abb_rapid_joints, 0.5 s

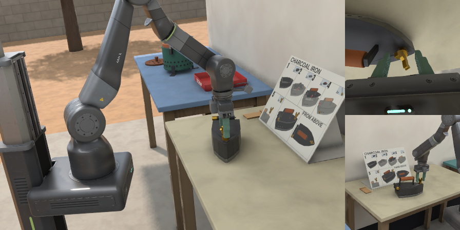R joints -22 37 95 0 48 -164, 506 110 910, 0 0 -100, 11 -99 0, 50. Torso joints 459. Camera 418 -1144 1469, -6 93 -36, 99 3 -10
MoveAbsJ [-22.0,37.1,94.8,0.0,48.0,-164.5], vmax, fine, tool0;
g_MoveTo 49.8;
Set_torso [459.0];

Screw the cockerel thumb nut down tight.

MoveAbsJ [-22.0,37.1,94.7,0.1,48.2,-148.4], vmax, fine, tool0;
g_MoveTo 0.3;
